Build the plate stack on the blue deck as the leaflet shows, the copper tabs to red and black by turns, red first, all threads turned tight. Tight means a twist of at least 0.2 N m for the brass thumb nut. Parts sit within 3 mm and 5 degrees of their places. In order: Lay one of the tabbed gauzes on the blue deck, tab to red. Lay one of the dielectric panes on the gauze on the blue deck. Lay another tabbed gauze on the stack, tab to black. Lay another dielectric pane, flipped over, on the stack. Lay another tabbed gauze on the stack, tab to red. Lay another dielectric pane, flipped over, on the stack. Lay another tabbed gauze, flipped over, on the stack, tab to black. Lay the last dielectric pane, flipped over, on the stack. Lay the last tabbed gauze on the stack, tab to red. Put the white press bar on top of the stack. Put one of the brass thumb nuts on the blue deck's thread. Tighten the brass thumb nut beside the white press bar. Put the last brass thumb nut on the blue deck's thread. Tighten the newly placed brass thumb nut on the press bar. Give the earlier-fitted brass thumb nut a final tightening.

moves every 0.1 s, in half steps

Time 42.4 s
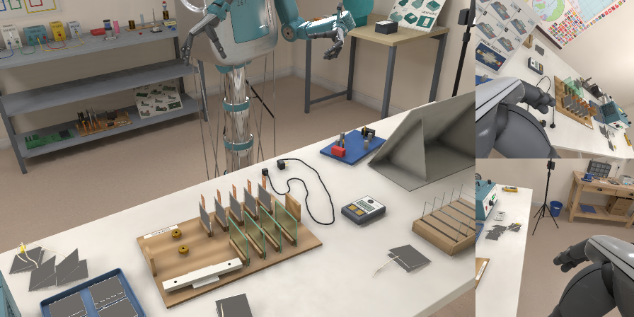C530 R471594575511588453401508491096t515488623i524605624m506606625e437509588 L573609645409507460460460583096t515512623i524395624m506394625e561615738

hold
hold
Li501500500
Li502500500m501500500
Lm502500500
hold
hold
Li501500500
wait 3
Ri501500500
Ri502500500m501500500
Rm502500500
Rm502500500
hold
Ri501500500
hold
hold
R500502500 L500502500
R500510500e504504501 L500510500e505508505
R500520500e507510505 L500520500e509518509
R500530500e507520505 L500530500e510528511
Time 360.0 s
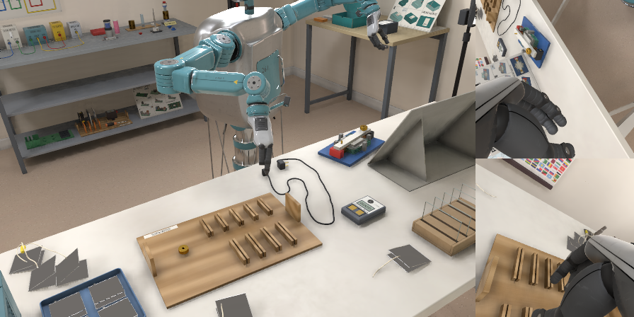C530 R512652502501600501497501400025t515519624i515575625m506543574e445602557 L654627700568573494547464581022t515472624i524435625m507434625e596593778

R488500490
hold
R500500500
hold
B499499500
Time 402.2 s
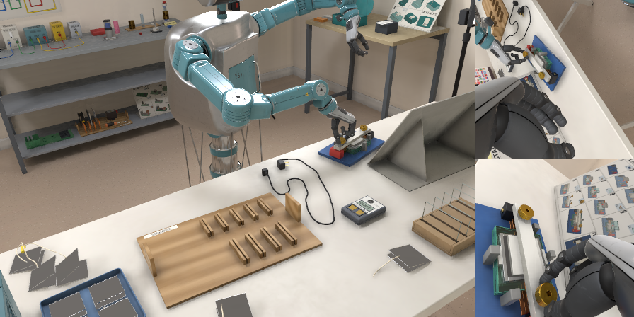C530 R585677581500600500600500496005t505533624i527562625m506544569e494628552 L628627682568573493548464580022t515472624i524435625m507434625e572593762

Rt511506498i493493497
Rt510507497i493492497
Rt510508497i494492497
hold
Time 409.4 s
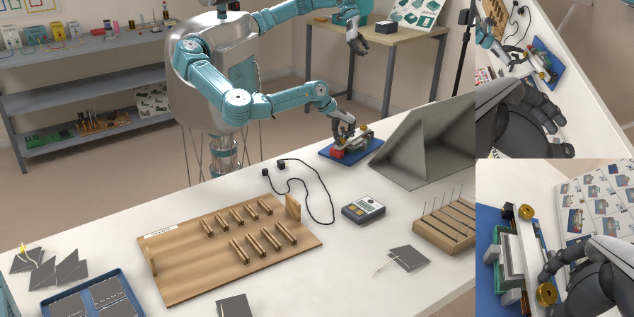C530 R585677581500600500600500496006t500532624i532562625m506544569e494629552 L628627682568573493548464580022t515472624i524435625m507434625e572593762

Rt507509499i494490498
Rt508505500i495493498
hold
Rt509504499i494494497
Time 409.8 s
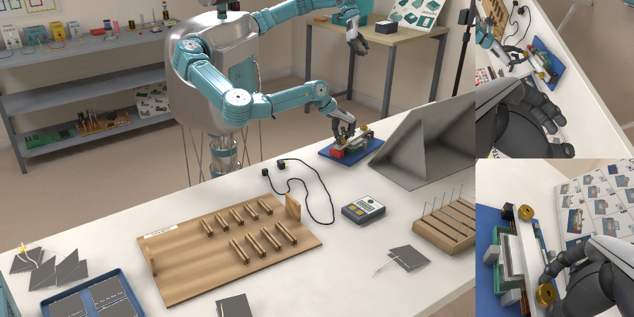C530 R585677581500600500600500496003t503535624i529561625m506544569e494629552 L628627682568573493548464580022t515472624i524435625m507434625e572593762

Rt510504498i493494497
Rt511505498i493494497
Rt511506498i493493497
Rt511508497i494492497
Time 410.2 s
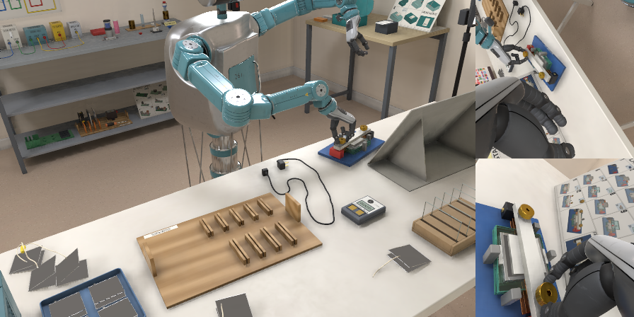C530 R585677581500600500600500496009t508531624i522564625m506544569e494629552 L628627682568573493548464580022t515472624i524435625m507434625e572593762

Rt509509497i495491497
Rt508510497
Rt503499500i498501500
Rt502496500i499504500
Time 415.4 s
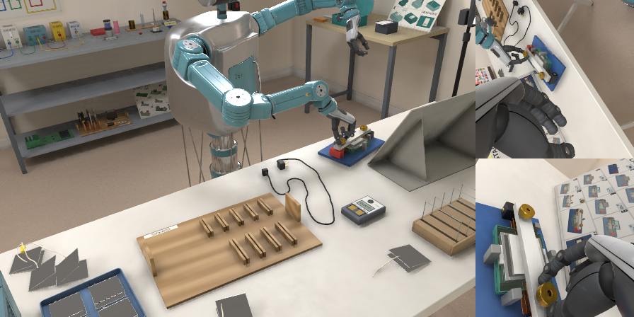C530 R585677581500600500600500496002t502535624i530560625m506544569e494629552 L628627683568573493548464580022t515472624i524435625m507434625e572593762

Ri495493498
Rt509504499i494494497
Rt510504498i494494497
Rt511505498i493494497
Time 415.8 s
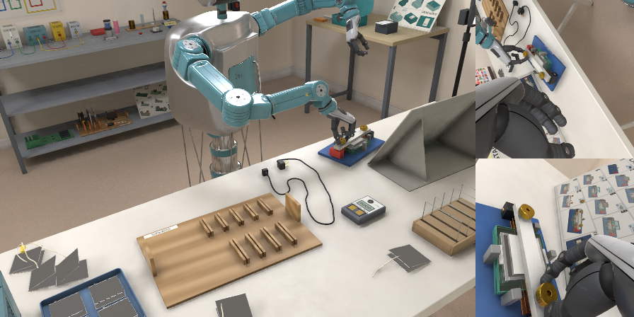C530 R585677581500600500600500496006t505533624i526562625m506544569e494629552 L628627682568573493548464580022t515472624i524435625m507434625e572593762

Rt511506498i493493497
Rt511507498i493492498
Rt509509497i494491497
Rt508510497
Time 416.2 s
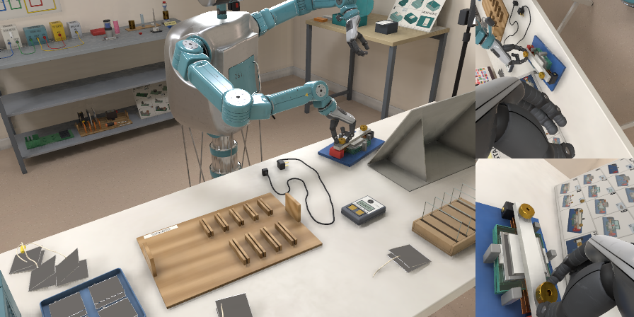C530 R585677581500600500600500496011t514529624i517565625m506544569e494629552 L628627682568573493548464580022t515472624i524435625m507434625e572593762

Rt503499500i498501500
Rt502496500i499504500
Rt501496500i500504500
Rt496498500i505503500
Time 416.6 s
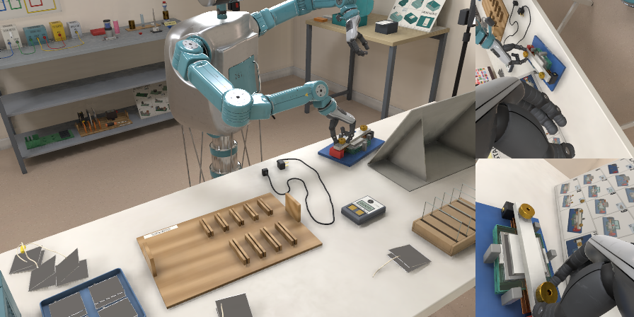C530 R585677581500600500600500496015t517526624i515567625m506544569e494629552 L628627682568573493548464580022t515472624i524435625m507434625e572593762

Rt488501500i511499500
Rt483506500i515495500
Rt486508500i513493500
Rt494509499i505492499
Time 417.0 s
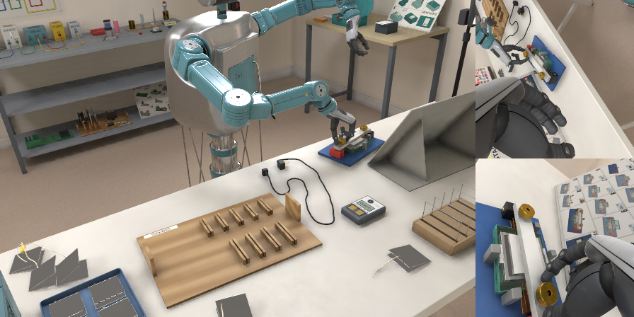C530 R585677581500600500600500496012t503528624i528566625m506544569e494629552 L628627682568573493548464580022t515472624i524435625m507434625e572593762

Rt503509499i498491498
Rt507510499i494490498
Rt508506500
Rt508505499i495493498
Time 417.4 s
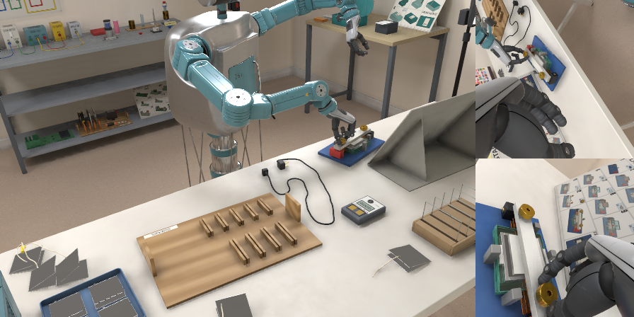C530 R585677581500600500600500496002t502535624i530560625m506544569e494629552 L628627683568573493548464580022t515472624i524435625m507434625e572593762

Rt509504499i495494497
Rt509504498i494494497
Rt510505498i493494497
Rt511506498i493493497
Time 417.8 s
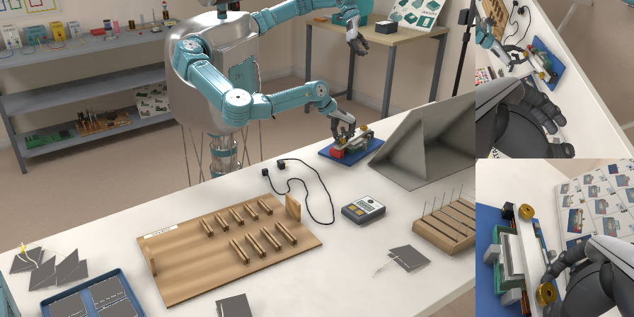C530 R585677581500600500600500496006t505532624i526562625m506544569e494629552 L628627682568573493548464580022t515472624i524435625m507434625e572593762

Rt511507498i493493497
Rt510508498i494492498
Rt509509497
Rt505500500i497500500
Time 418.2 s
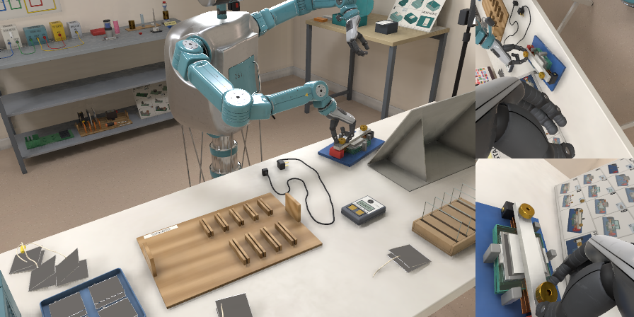C530 R585677581500600500600500496011t515529624i517565625m506544569e494629552 L628627682568573493548464580022t515472624i524435625m507434625e572593762

Rt503497500i498503500
Rt502496500i499504500
Rt498497499i502503499
Rt490500499i508501499
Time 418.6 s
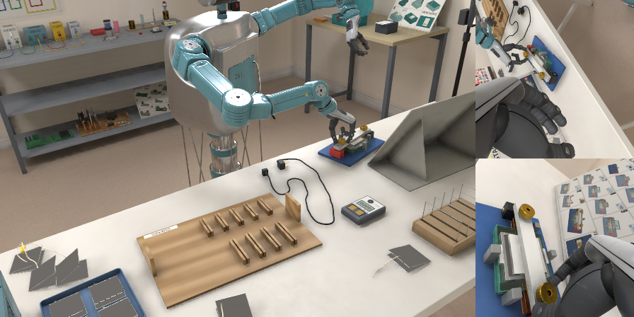C530 R585677581500600500600500496016t517525624i516568625m506544569e494629552 L628627683568573493548464580022t515472624i524435625m507434625e572593762

Rt485504500i514496500
Rt484507500i514493500
Rt491508500i509492500
Rt499509499i500492499
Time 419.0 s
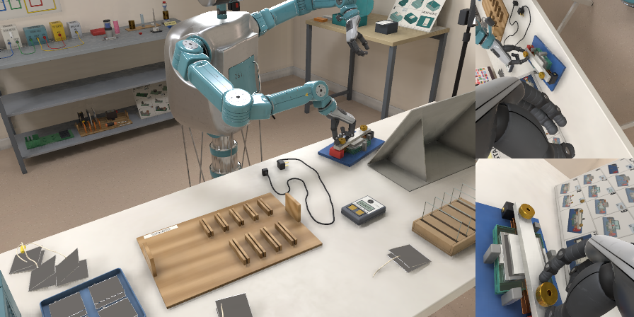C530 R585677581500600500600500496010t501529624i530564625m506544569e494629552 L628627682568573493548464580022t515472624i524435625m507434625e572593762

Rt506510499i495491498
Rt508509499i494490498
Rt508505500i495493498
hold
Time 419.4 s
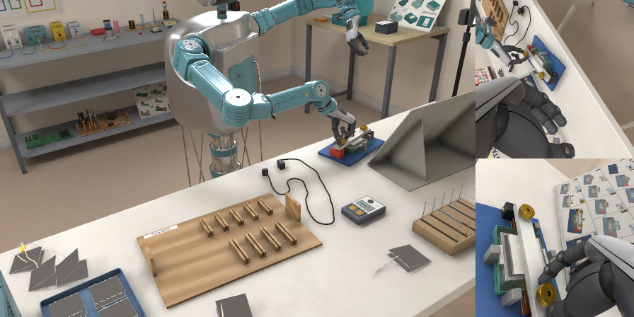C530 R585677581500600500600500496002t502535624i529560625m506544569e494629552 L628627683568573493548464580022t515472624i524435625m507434625e572593762

Rt509504499i494494497
Rt510504498i494494497
Rt511505498i493494497
Rt511506498i493493497
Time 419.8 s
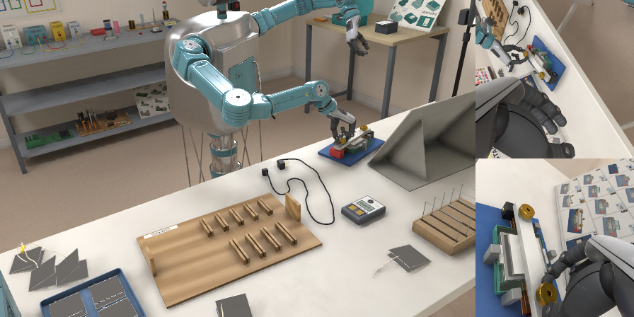C530 R585677581500600500600500496008t507531624i524563625m506544569e494629552 L628627682568573493548464580022t515472624i524435625m507434625e572593762

Rt510508498i493492498
Rt509509497
Rt507510497i497491497
Rt504498499i498501499
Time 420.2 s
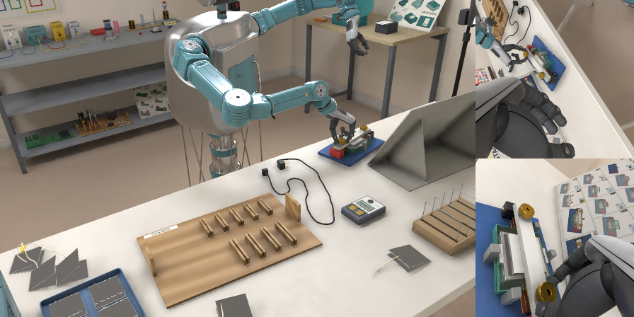C530 R585677581500600500600500496011t515529624i517565626m506544569e494629552 L627627682568573493548464580022t515472624i524435625m507434625e572593762

Rt502496500i498504500
Rt500496500i500504500
Rt494498500i506502500
Rt487502500i512498500
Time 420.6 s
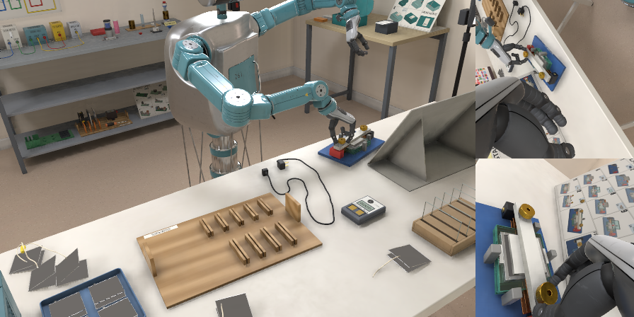C530 R585677581500600500600500496017t516525624i516569625m506544569e494629552 L628627683568573493548464580022t515472624i524435625m507434625e572593762

Rt484506500i515494500
Rt488508500i511493500
Rt496509499i504492499
Rt504510499i497491498
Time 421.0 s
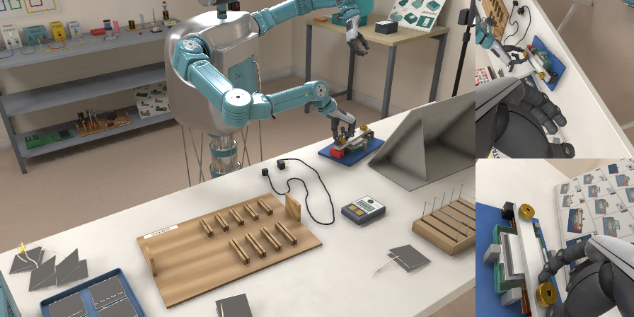C530 R585677581500600500600500496006t500532624i531561625m506544569e494629552 L628627682568573493548464580022t515472624i524435625m507434625e572593762

Rt507510499i494490498
Rt508505500i495492498
Ri495493498
Rt509504499i495494497
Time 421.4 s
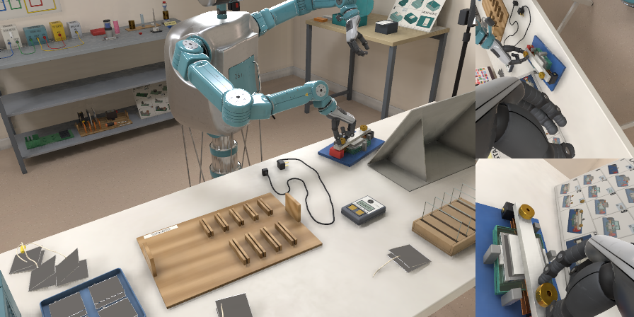C530 R585677581500600500600500496003t503535624i529560625m506544569e494629552 L628627682568573493548464580022t515472624i524435625m507434625e572593762

Rt509504499i493494497
Rt511505498i493494497
Rt511505498i492493497
Rt511507497i493492497
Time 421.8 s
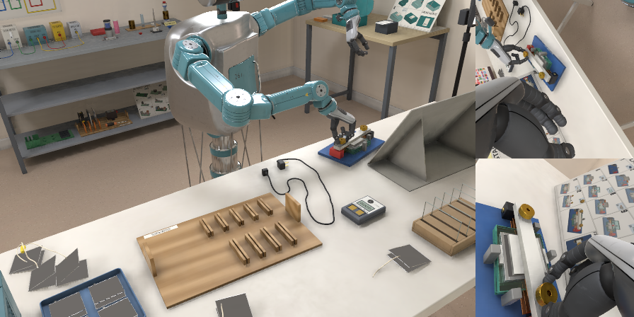C530 R585677581500600500600500496008t507531624i523563625m506544569e494629552 L628627682568573493548464580022t515472624i524435625m507434625e572593762

Rt510508497i494491497
Rt509509498
Rt506499500i498501500
Rt505496500i499504500
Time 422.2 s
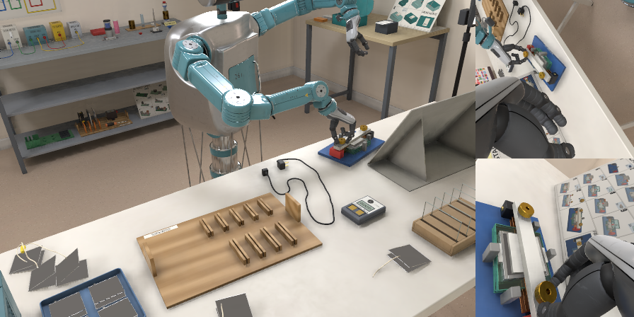C530 R585678580500600500600500496010t513529624i515565625m506544569e494629552 L628627682568573493548464580022t515472624i524435625m507434625e572593762

Rt504495500i499505500
Rt498497500i503503500
Rt490500500i510500500
Rt485505500i515495500
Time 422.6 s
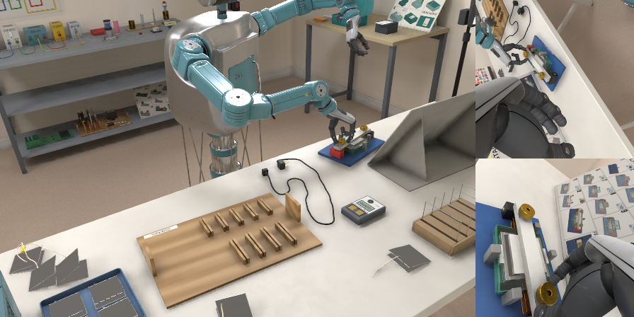C530 R585677581500600500600500496017t513525624i519569625m506544569e494629552 L628627683568573493548464580022t515472624i524435625m507434625e571593762

Rt485508500i514493500
Rt493508500i507492500
Rt501509500i499491499
Rt507510499i494490498
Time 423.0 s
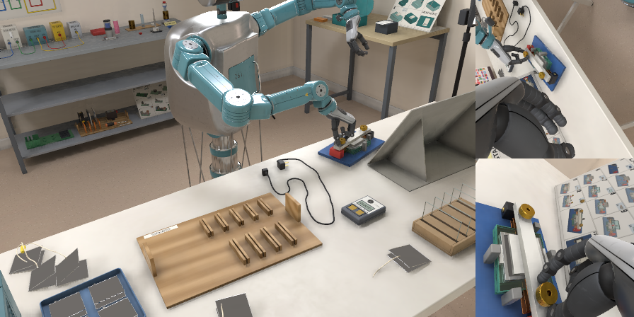C530 R585677581500600500600500496004t500534624i531560625m506544569e494629552 L628627682568573493548464580022t515472624i524435625m507434625e572593762

Rt508507500
Rt508505500i495493498
Rt508504499i495494497
Rt509504498i494494497
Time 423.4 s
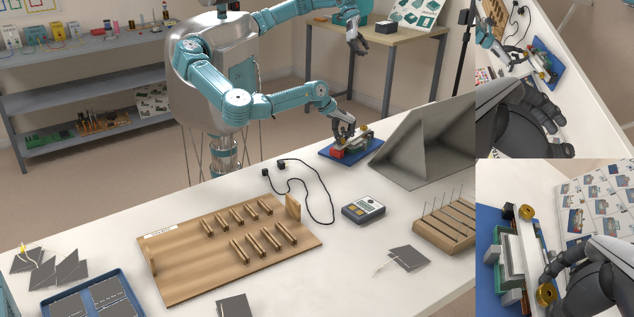C530 R585677581500600500600500496003t503535624i528560625m506544569e494629552 L628627683568573493548464580022t515472624i524435625m507434625e572593762

Rt510504498i493494497
Rt512505498i493494497
Rt513506498i493493497
Rt513506498i494492497
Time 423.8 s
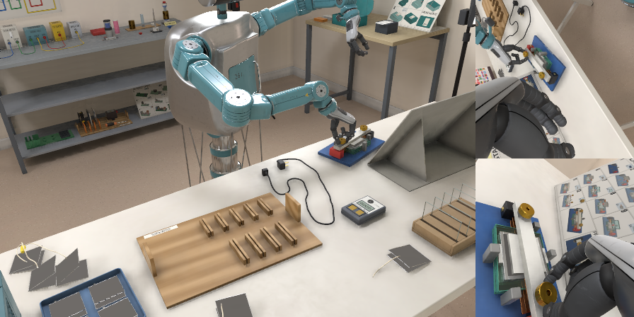C530 R585678580500600500600500496007t507532623i521564625m506544569e494629552 L628627682568573493548464580022t515472624i524435625m507434625e572593762

Rt512507498i496492497
Rt509507499i498492498
Rt506503499i499497499
Rt505496500i498504500
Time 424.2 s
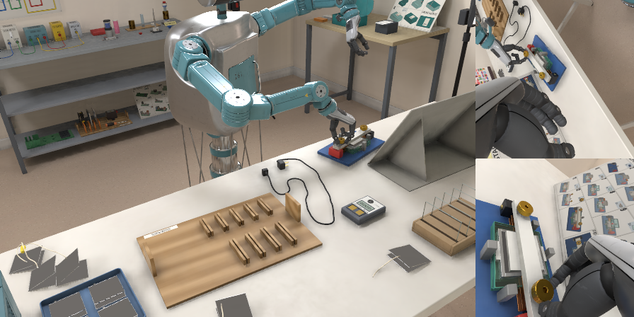C530 R585678580500600499600500496007t512531623i516562624m506544569e494629552 L627627682568573493548463580022t515472624i524435625m507434625e572593762

Rt505493500i498507500
hold
hold
Rt500499500i501502500
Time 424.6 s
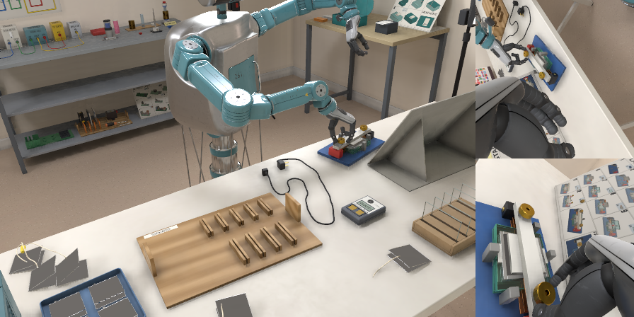C530 R585677581500600500600500496017t517525623i515569624m506544569e494629552 L628627683568573493548464580022t515472624i524435625m507434625e571593762

hold
Ri500499500
Rt499500501i500500501m500499503
Rt498500501m500499504
Rm500500502
Rt499499501i500502501m500501502
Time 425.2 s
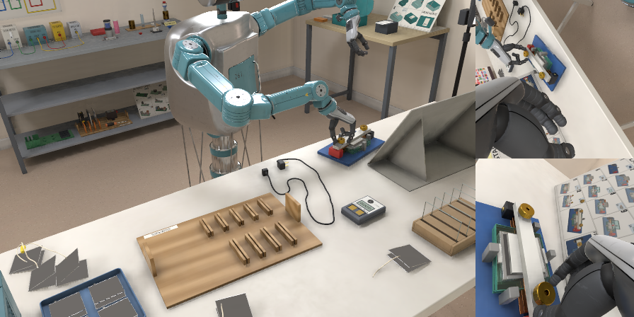C530 R585677581500600500600500496018t515524624i515570625m506544572e494629552 L628627682568573493548464580022t515472624i524435625m507434625e572593762

Rt500491502i501508501m499501513
Rt500479502i502523502m498515538
Rt501474500i506528500m497545549
Rt500474497i507523498m499558537
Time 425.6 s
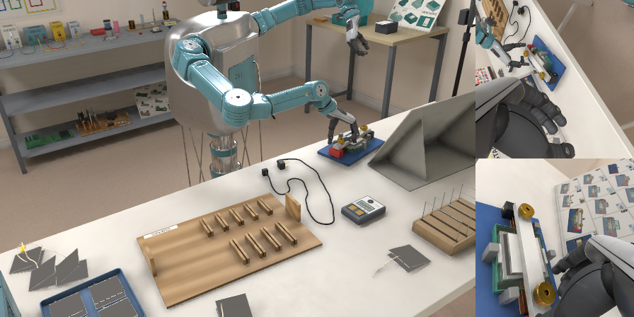C530 R585677581500600500600500496067t515501626i519596627m504570619e494629552 L628627682568573493548464580022t515472624i524435625m507434625e572593762

Rt500482497i506514497m502547515
hold
Rt500496499m502509499
hold
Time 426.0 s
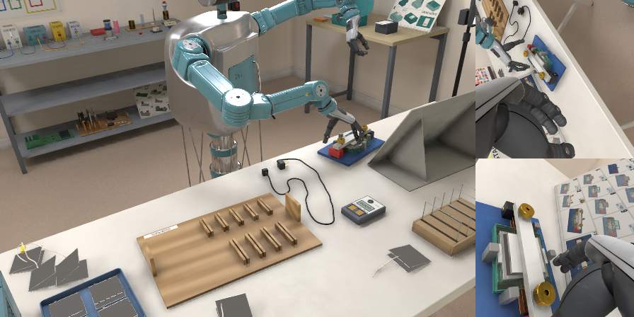C530 R585677581500600500600500496096t515488623i524604625m506605625e494629552 L628627682568573493548464580022t515472624i524435625m507434625e572593762

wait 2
Ri501500500m500499500
Rt500506501i500494500m500494500
Rt500511501i500489500m500488500
Rt500512501i500489500m500488500
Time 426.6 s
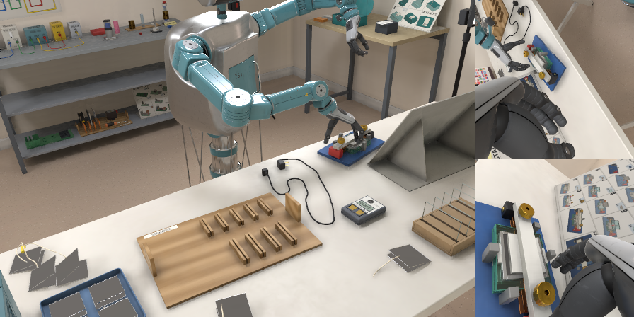C530 R585677581500600500600500496095t515491624i524599626m506602625e494629552 L628627682568573493548464580022t515472624i524435625m507434625e572593762

Rt500513500i500489500m500488500
Rt500512500i500488500m500488500
Rt500513500i500489500m500488500
Rt500513500i500489500m500488500
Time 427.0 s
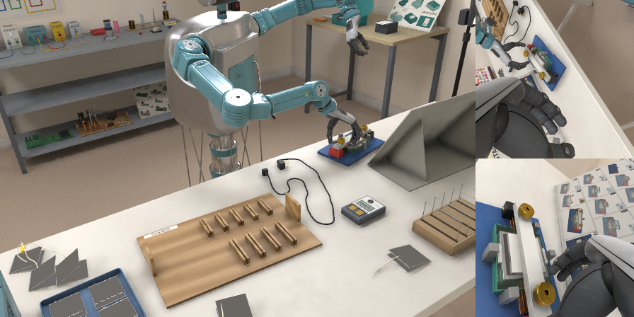C530 R585677581500600500600500496059t515509624i524582626m506585625e494629552 L628627682568573493548464580022t515472624i524435625m507434625e572593762

Rt500511500i500489500m500488500
Rt500509500i500495500m500495500
Rt500502500i500496500m500495500
Rt500502500i500498500m500497500
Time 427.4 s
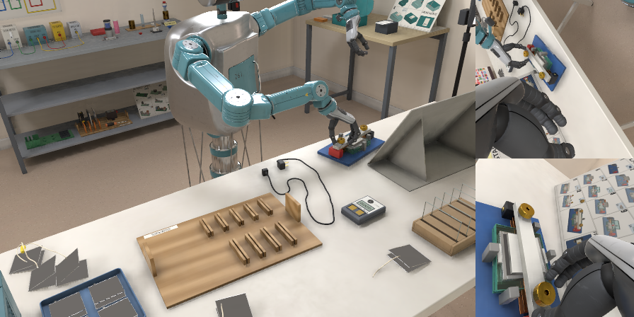C530 R585677581500600500600500496039t515520624i524573626m506575625e494629552 L628627682568573493548464580022t515472624i524435625m507434625e572593762

Ri500497500m500498500
Rt500511498i500493499m500495499
Rt500502500i500499500m500499500
Ri500502500
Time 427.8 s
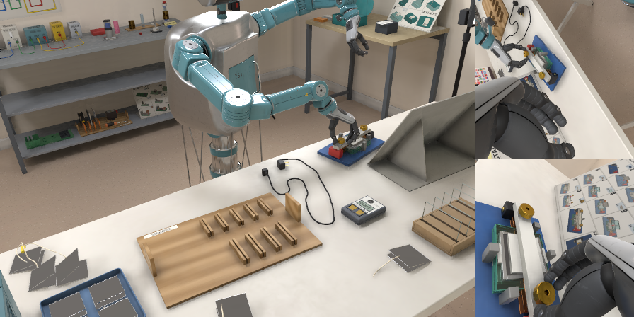C530 R585677581500600500600500496028t515525624i524568625m506570625e494629552 L628627682568573493548464580022t515472624i524435625m507434625e572593762

hold
hold
hold
hold
R500500500500494500500
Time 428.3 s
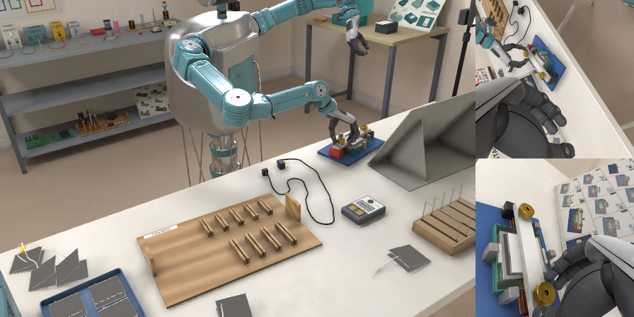C530 R585677581500600500600500496034t515523624i524572625m506571625e494629552 L628627682568573493548464580022t515472624i524435625m507434625e572593762

R500500500500488500500
R500500500500480500500
R502500500500476500500
R502500500500472500500
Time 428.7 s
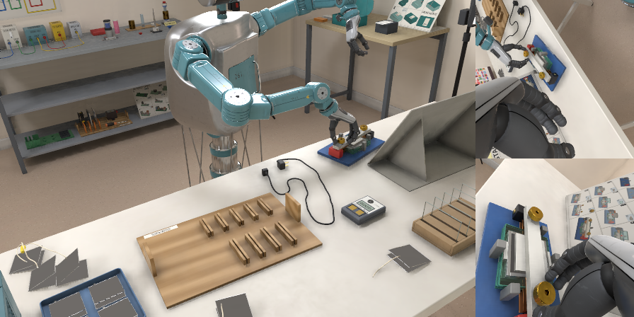C530 R585677581500600499600500509034t515523624i524572625m506571625e494628552 L628627682568573493548464580022t515472624i524435625m507434625e572593762

R500498502502472500500
R500498500502472500500
R500500500500472500500
R500500500500472500500
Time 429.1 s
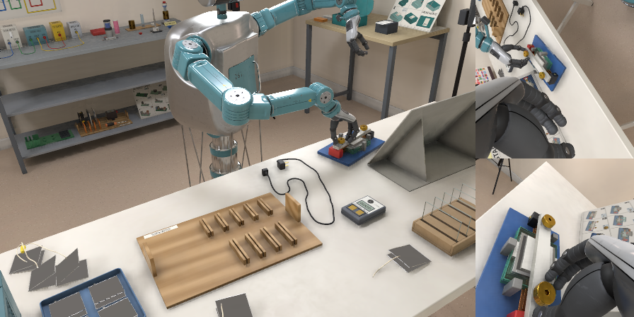C530 R585677581500600500595500532034t515523624i524572625m506571625e494627552 L628627682568573493548464580022t515472624i524435625m507434625e572593762

R500500500500472500500
R500500502500472500500e509492503
R500500502500474500500
R500498502500478500500
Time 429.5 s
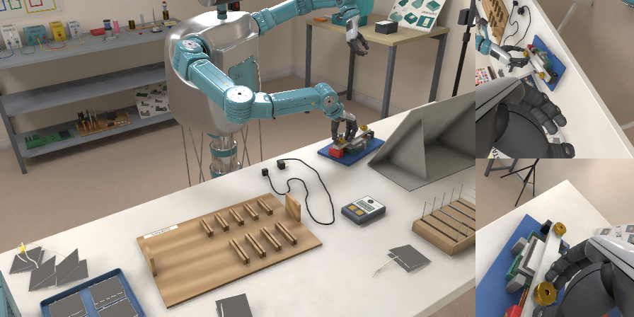C530 R585677581500600500587500549034t515523624i524572625m506571625e496626552 L628627682568573493548464580022t515472624i524435625m507434625e572593762

R500500500500484500500
R500500500500492500500
R500500500
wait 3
Rt500505500i500495500m500495500
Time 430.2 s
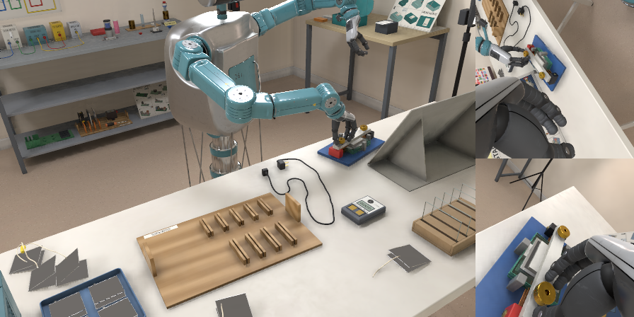C530 R585677581500600500584500555034t515523624i524572625m506571625e497626553 L628627682568573493548464580022t515472624i524435625m507434625e572593762

hold
Rt500505500i500495500m500495500
Rt500504500i500495500m500495500
Rt500499500i500495500m500495500
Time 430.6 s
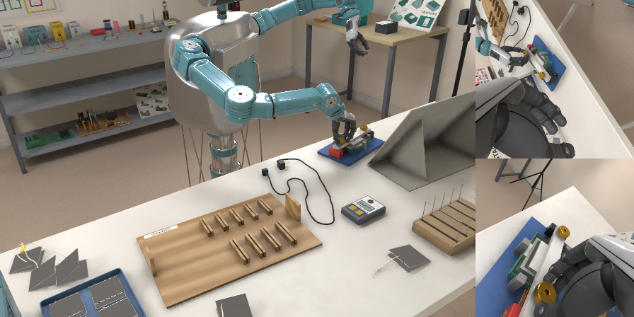C530 R585677581500600500584500555023t515527625i524566626m506564625e497626553 L628627682568573493548464580022t515472624i524435625m507434625e572593762

Ri500499500m500495500
Rm500495500
Rm500495500
Rt500502500i500498500m500499500
Rt501512497i499493498m500496497
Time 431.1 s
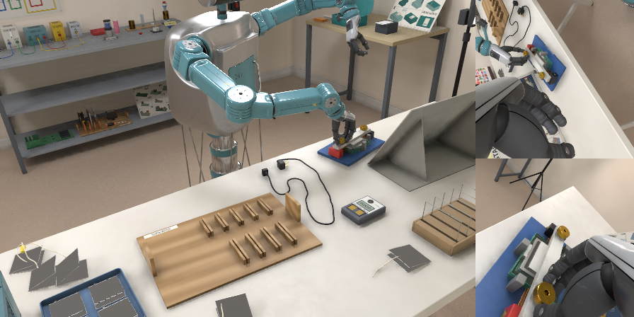C530 R585677581500600500584500555022t515526625i524565626m506560626e497626553 L628627683568573493548464580022t515472624i524435625m507434625e572593762

Rt501519495i499490497m500493496
Rt502522493i498488496m499490495
Rt502522493i498487496
Rt502525491i498486495m499490495
Rt502523492m500492497
Rt502521493i498487496m500494497
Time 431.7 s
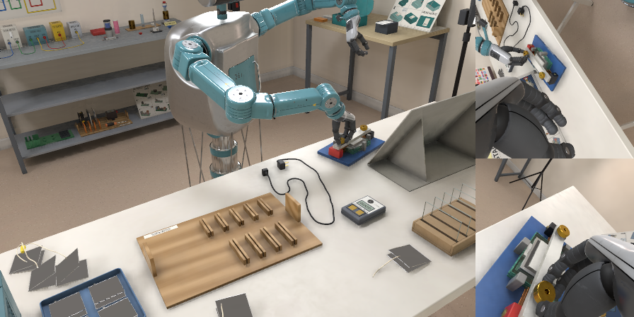C530 R585677581500600500584500555016t515529624i524564625m505557624e497626553 L628627682568573493548464580022t515472624i524435625m507434625e572593762

Rt503524491i497485495m500493497
R500502502t504529488i497483494m500490495
R500504502t504530487i497482493
R498508502500508500500
R497510505500522502500t508527489i497481493
R497510505500534502500
